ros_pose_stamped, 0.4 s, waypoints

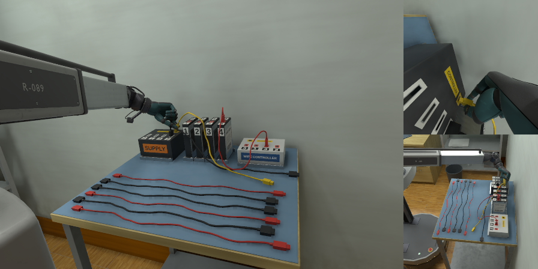R 872 127 112, -9 -74 -67, 99 -12 1, 0, tips 13 37 122, 16 60 122, 7 33 70, -8 29 64, -18 31 56. Base. Camera 1 -329 386, 88 35 -31, 34 -94 -9
pose: {position: {x: 0.8720, y: 0.1272, z: 0.1122}, orientation: {x: 0.685, y: 0.605, z: -0.302, w: 0.271}}
gripper: {position: 0.0000}
thumb: {thumb_x: 0.0127, thumb_y: 0.0375, thumb_z: 0.1223}
index: {index_x: 0.0160, index_y: 0.0601, index_z: 0.1219}
middle: {middle_x: 0.0071, middle_y: 0.0326, middle_z: 0.0698}
ring: {ring_x: -0.0082, ring_y: 0.0288, ring_z: 0.0636}
little: {little_x: -0.0178, little_y: 0.0312, little_z: 0.0565}
base: {forward: 0.0000, left: 0.0000, turn_left: 0.000}

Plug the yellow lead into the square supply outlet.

pose: {position: {x: 0.8721, y: 0.1209, z: 0.1082}, orientation: {x: 0.685, y: 0.605, z: -0.302, w: 0.271}}
thumb: {thumb_x: 0.0143, thumb_y: 0.0507, thumb_z: 0.1173}
index: {index_x: 0.0175, index_y: 0.0493, index_z: 0.1191}
middle: {middle_x: 0.0070, middle_y: 0.0325, middle_z: 0.0714}
ring: {ring_x: -0.0086, ring_y: 0.0288, ring_z: 0.0624}
little: {little_x: -0.0161, little_y: 0.0306, little_z: 0.0580}
base: {forward: 0.0002, left: 0.0000, turn_left: 0.000}
